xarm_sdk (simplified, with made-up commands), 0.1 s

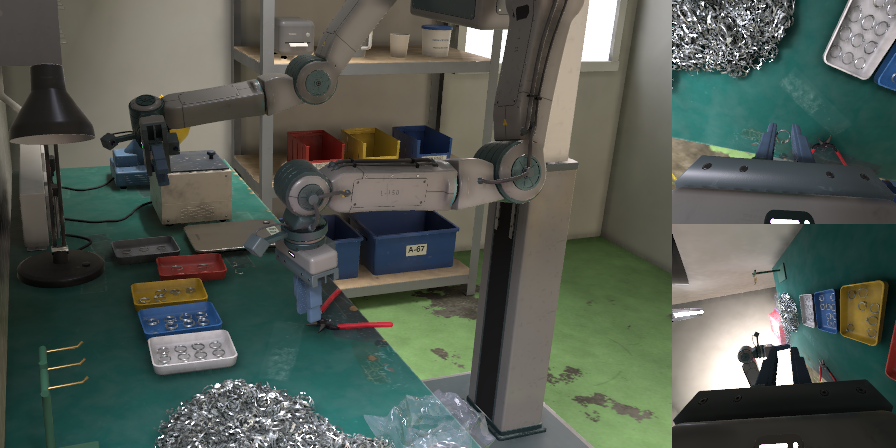R 679 -46 232, 1 94 -34, -11 -33 -94, 18. L 517 343 110, -10 -8 -99, 22 -97 6, 21. Camera 893 1412 657, -34 -88 -33, -94 35 4
right.set_servo_cartesian([679.0, -46.4, 232.2, -109.8, 5.6, -2.7])
right.set_gripper_position(138)
left.set_servo_cartesian([517.1, 342.7, 110.4, 176.8, 6.8, 12.6])
left.set_gripper_position(161)

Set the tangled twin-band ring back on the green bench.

right.set_servo_cartesian([678.9, -46.2, 232.2, -109.8, 5.6, -2.8])
left.set_servo_cartesian([491.6, 375.3, 93.1, 177.6, 4.5, 2.2])
left.set_gripper_position(147)
